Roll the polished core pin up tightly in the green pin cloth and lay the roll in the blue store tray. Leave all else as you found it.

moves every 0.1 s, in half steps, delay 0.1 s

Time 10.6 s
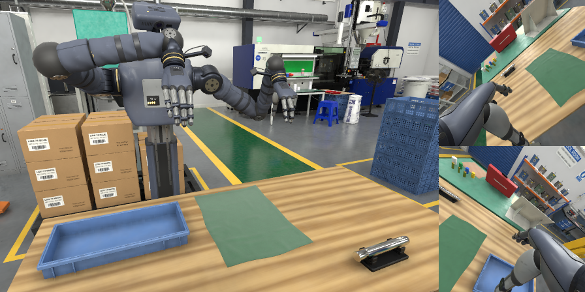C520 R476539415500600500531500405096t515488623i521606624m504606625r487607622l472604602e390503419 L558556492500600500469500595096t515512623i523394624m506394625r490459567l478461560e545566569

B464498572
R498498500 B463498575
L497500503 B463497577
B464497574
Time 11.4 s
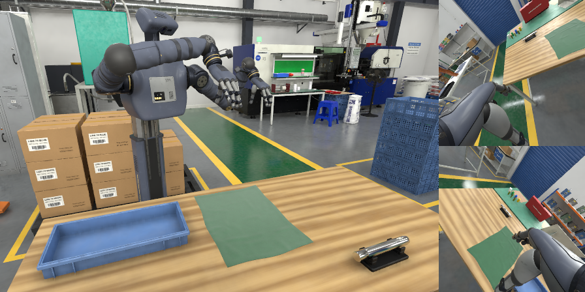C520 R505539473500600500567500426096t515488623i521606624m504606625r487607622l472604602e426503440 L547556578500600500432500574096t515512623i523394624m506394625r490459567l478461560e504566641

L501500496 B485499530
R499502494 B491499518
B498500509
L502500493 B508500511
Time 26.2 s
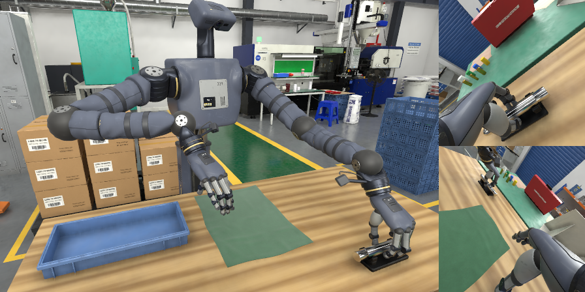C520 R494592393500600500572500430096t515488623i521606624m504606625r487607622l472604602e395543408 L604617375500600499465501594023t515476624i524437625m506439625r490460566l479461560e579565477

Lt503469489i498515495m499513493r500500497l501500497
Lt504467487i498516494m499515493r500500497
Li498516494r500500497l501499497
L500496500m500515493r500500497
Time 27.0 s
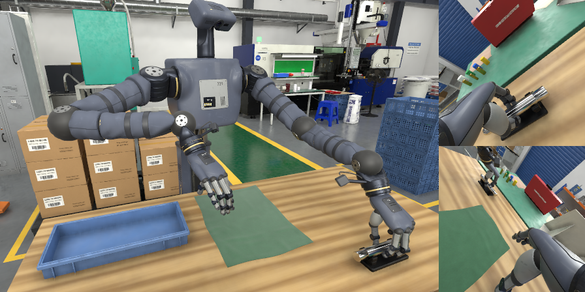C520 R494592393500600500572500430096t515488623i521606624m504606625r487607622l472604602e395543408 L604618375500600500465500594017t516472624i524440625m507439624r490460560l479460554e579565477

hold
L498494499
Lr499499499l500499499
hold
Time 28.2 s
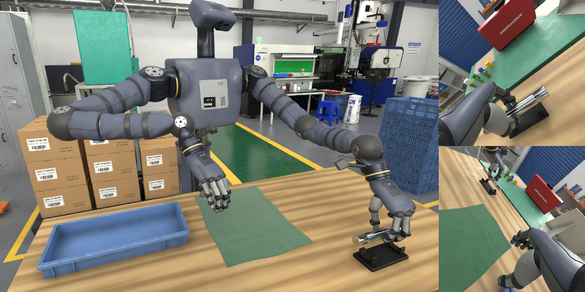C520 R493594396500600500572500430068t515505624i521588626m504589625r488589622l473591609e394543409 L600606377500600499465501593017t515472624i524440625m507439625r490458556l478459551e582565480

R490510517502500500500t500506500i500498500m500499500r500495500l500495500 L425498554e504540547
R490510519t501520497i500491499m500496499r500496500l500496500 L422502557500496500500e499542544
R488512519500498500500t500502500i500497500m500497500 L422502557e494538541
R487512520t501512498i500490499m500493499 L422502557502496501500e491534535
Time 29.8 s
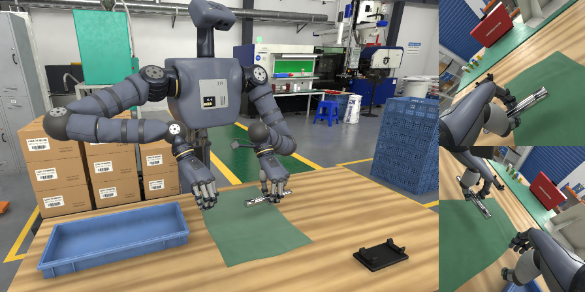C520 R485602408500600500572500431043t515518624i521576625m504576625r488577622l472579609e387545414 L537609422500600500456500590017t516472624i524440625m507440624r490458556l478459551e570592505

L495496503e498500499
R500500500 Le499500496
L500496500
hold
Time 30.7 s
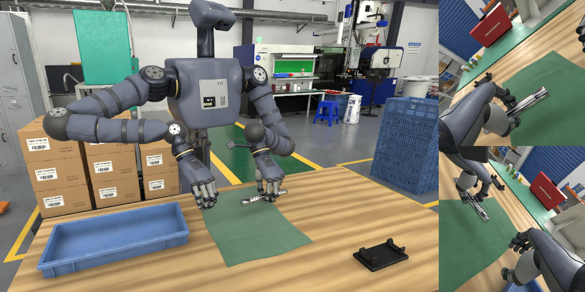C520 R485603408500600500572500431043t515518624i521576625m504576625r488577622l472579609e387545414 L535609424500600500456500590017t516472624i524440625m507440624r490458556l478459551e569593506

hold
R500500500 L500496502
B496500496
B483500486
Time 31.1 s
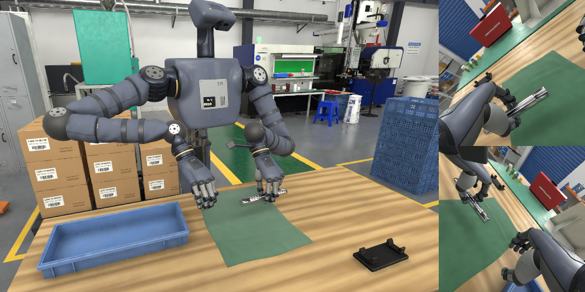C520 R485602408500600500572500431043t515518624i521576625m504576625r488577622l472579609e387545414 L535609424500600500456500590017t516472624i524440625m507440624r490458556l478459551e569593506

R499498504 L497494503500498500500 B468501475
R492494510 B458501467
Lt505468487r500499500 B456501467
R499498504500500500500 B464501473
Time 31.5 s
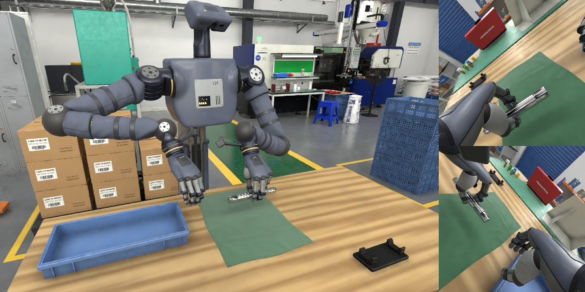C520 R472603418500600500567500426043t515518624i521576625m504576625r488577622l472579609e375545431 L523609430499600500461499592017t516472624i524440625m507440624r490458556l478459551e562593510

R505502497 B480500485
hold
R508504490
hold
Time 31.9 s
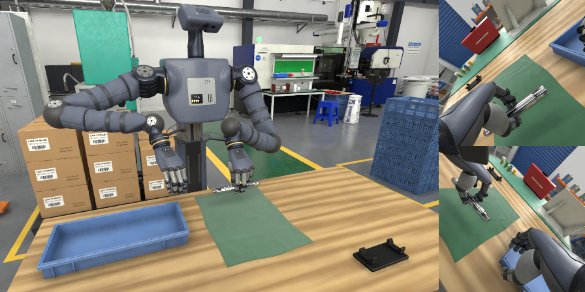C520 R462602428500600500563500423043t515518624i521576625m504576625r488577622l472579609e366545445 L513609438500600500466500594017t517472624i524440625m507440624r490457556l478459551e556593515

hold
hold
hold
hold
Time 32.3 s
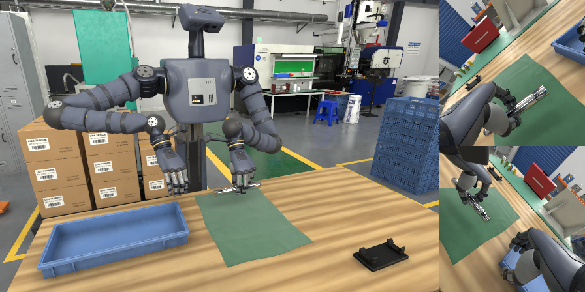C520 R463602428500600500564500423043t515518624i521576625m504576625r488577622l472579609e366545445 L514609437500600500466500594017t517472624i524440625m507440624r490457556l478459551e557593514

hold
hold
L499498502
L498514500500504500500t502467487m498513494
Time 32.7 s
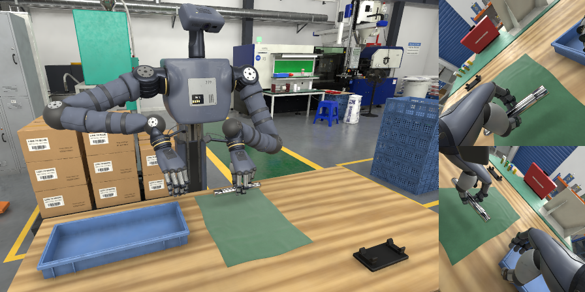C520 R463602427500600501564500423043t515518624i521576625m504576625r488577622l472579609e366545445 L514609437500600500466500594017t517472624i524440625m507440624r490457556l478459551e557593514

L498530499500506500500
L500532498500506500500
L500526500
L499522502
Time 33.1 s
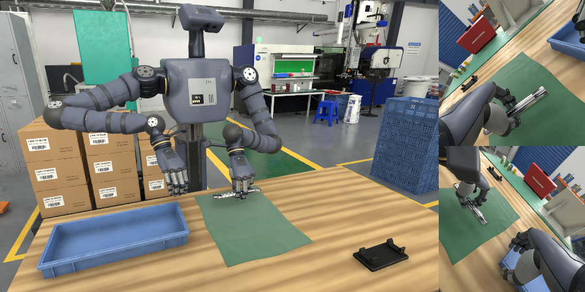C520 R463602427500600501564500423043t515518624i521576625m504576625r488577622l472579609e366545445 L513615436500600500469500595017t516472624i524440625m505440625r490457556l478459551e557594517

L499522502
L500520500
L500516500
L500508500
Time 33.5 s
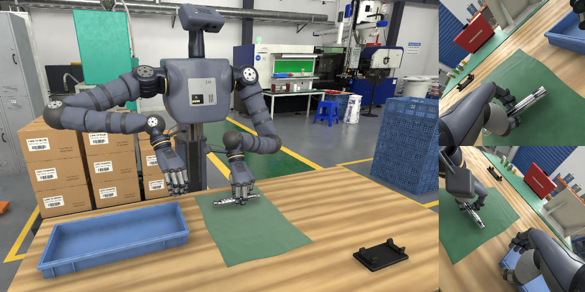C520 R463602427500600500564500423043t515518624i521576625m504576625r488577622l472579609e366545445 L513621437500600500469500595017t516472624i524440625m505440625r490457556l478459551e557595519

hold
Lt503466486i497518494m500516493
hold
L500500502t503466487i497517494
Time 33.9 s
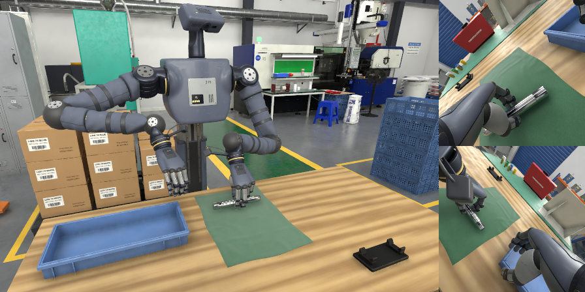C520 R463602427500600500564500423043t515518624i521576625m504576625r488577622l472579609e366545445 L513622437500600500469500595017t516472624i524440625m505440625r490457556l478459551e557595520

Lt502476491i497509496m500508495r500501502l501500501
L499500502t500495498i500495499m501494499r500501503l501502506
Lt500508500i500485500m501485500r500502508l501502505
Lt500512501i501484501m501485501r500502507l500501506
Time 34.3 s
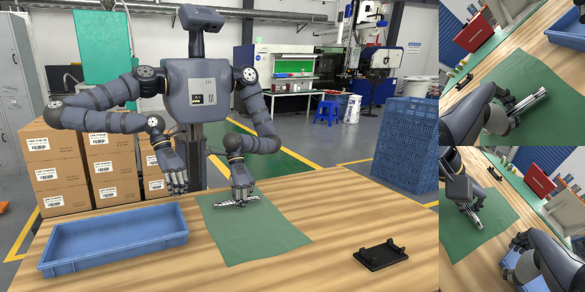C520 R463602427500600500564500423043t515518624i521576625m504576625r488577622l472579609e366545445 L513622437499600500469500595019t515472624i524439625m505438625r490458558l478459553e557595520

Lt500512501i500485501m501488501
Lt500505500i499491499m500496500r500500502l501501502
Li498494499r500500502l501500501
Li499499500
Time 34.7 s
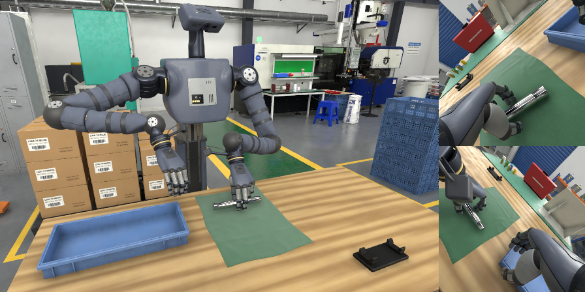C520 R463602427500600500564500423043t515518624i521576625m504576625r488577622l472579609e366545445 L513622437500600500469500595046t515483624i524421625m506423625r490460565l479461559e557595520

Li500503500l500500501
R502500501 L500498500t500498500i500501500
R513506509 L500488500t500491499i500503500m500504499r500500498l500500499
R528512520 L500476500t501484498i500505500m500507499r500500497l501500497
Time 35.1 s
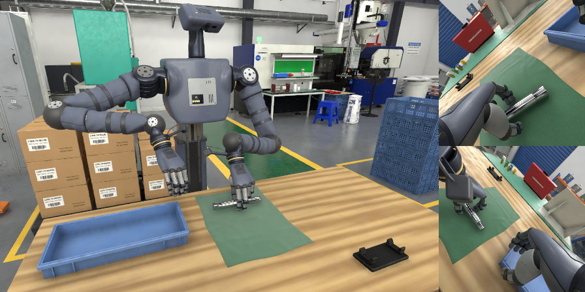C520 R463602427500600500564500423043t515518624i521576625m504576625r488577622l472579609e366545445 L513622437500600500469500595045t515483624i523421625m506423625r490460566l479461560e557595520

R543520530 L502470500500500498500t500503500i500503500m500499500r500501500l500500501
R553524538 L502466500m500497501r500500502l500500501
R560528542500500502500 L505464505m500496501e511490487
R563530546 L509466512e515490494
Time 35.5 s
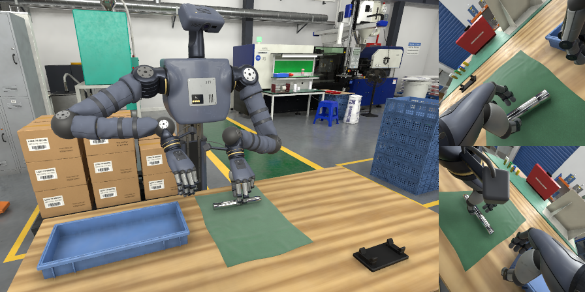C520 R471606434500600501564500423043t515518624i521576625m504576625r488577622l472579609e375554441 L513616437500600500469501595040t515479624i523424625m506425625r490460566l479461559e557594518

R560526542 L513472519
R551522537 L514478523
R536516528500498500500 L512484522
R523510519e532516496 L510490516
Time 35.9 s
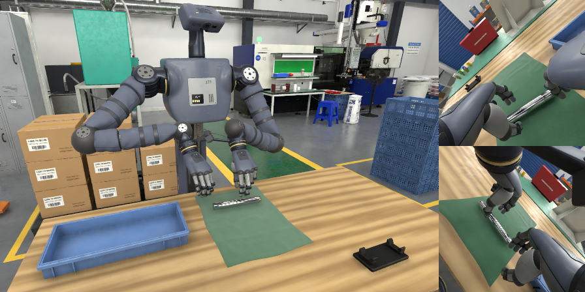C520 R484612443499600501564501423043t515518624i521576625m504576625r488577622l472579609e390566438 L516610440500600500469501595044t515483624i523424625m506424625r490460566l479461559e560593518

R513506509e517506494
L500498502
L500498500500502500500
hold
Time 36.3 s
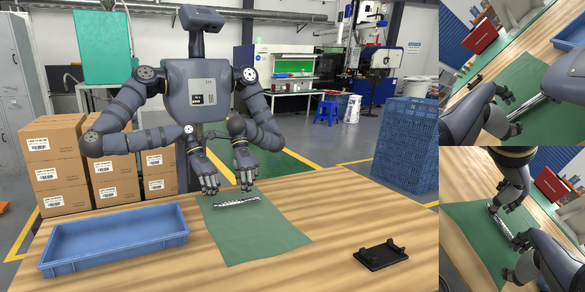C520 R487614445499600501564501423043t515518624i521576625m504576625r488577622l472579609e394568438 L517608442500600500469500595044t515483624i523424625m506424625r490460566l479461559e561593519

L500500500
Li500499500
Lt500503501i500495501m500498500
Lt500512502i500487502m500491501r500502512l501502505
Lt500521500i498477500m499480501r498492537l501499526
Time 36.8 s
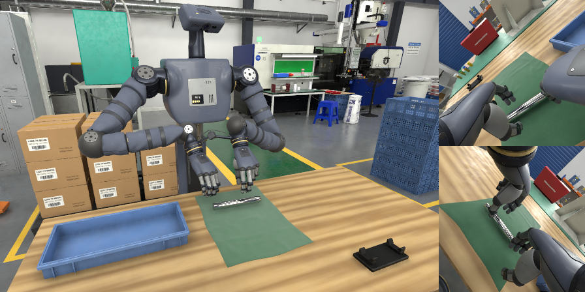C520 R487614445499600501564501423043t515518624i521576625m504576625r488577622l472579609e394568438 L517608442500600500470500595046t515484624i523422625m506423625r490460566l479461559e561593519

Lt500523498i498478498m498477500r497461553l497476546
Lt500517497i498487498m498480499r497436539l491441538
Li499493498r499452516l492441515
Lr501476500l497466497
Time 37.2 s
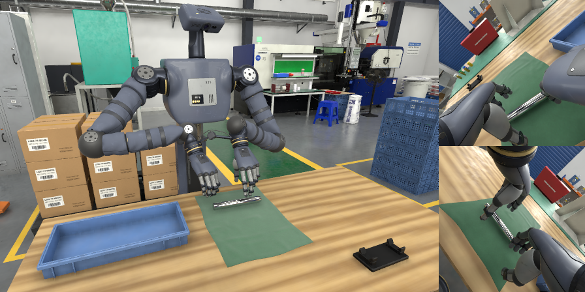C520 R487614445499600501564501423043t515518624i521576625m504576625r488577622l472579609e394568438 L517608442500600500470500595096t515509624i521397625m504398626r487423623l475435609e561593519

Lr501488498l501488495
L500500502t500494502i500504502m500502500r500498498l501501500
L507504513500504500500t500483502i500516502m500511500r500509499l501509504
L515508525500512500500t500484501i500516501m500512500l500507503
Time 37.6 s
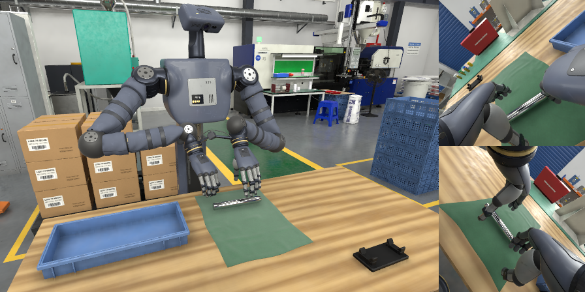C520 R487614445499600501564501423043t515518624i521576625m504576625r488577622l472579609e394568438 L517608442500600500470500595096t515511623i521395624m504394625r488397622l472401605e561593519

L527512541502520500500t500489500m500511500r500512500l500507503
L534516551502526501500t500491500i500509500m500512500r500512500l500512501
L534518553502526501500t500488500i500512500m500512500r500512500l500511500
L533516549500524502500i500511500m500512500r500510500l500505499
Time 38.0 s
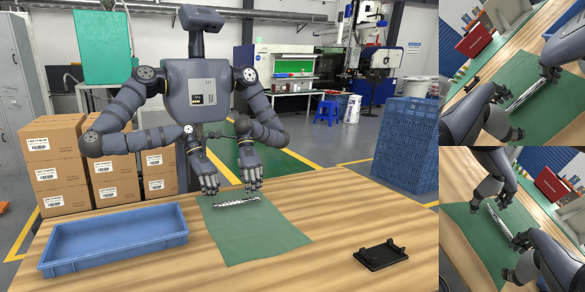C520 R487614445499600501564501423043t515518624i521576625m504576625r488577622l472579609e394568438 L522611450500600501484499599067t515493625i521413625m504410626r488413622l473414610e570591529

L527512541500520500500t500499500i500500499m500501500r500503500
L518508529502514500500t501489498i500505499m500504499r500503500l500501500
L508504515502508501500t500498500i500502500m500505500
L503502505t500490498i500508499m500505499
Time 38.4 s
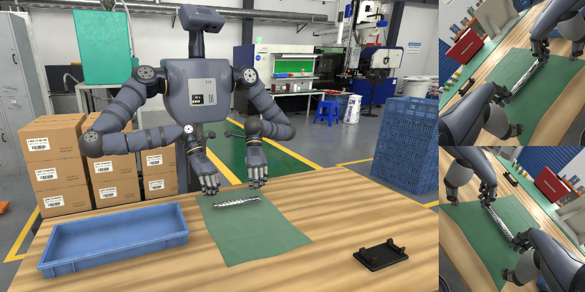C520 R487614445499600501564501423043t515518624i521576625m504576625r488577622l472579609e394568438 L528613459500600501498499600049t515483625i521421625m504418625r488421622l473420609e580586541

L500500500500500500500t500503500i500500501m500503500
L500500500m500501500
L500502500t500505501
R500512500 L500512500i500499500
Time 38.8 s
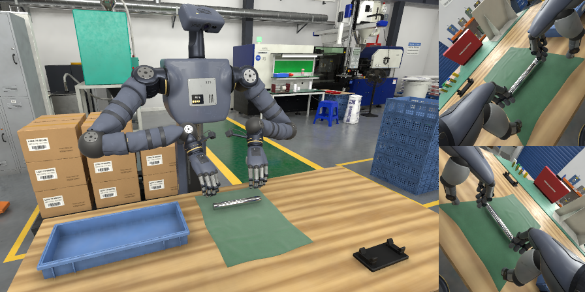C520 R487614445499600501564501423043t515518624i521576625m504576625r488577622l472579609e394568438 L528614460500600502500498600041t515480624i521425626m504424625r488423622l473421609e580585542

R500528500 L498526499
R500532500 L498532499500502500500
R500528500502502501500 L498528499e500498506
R500522500 L500522500
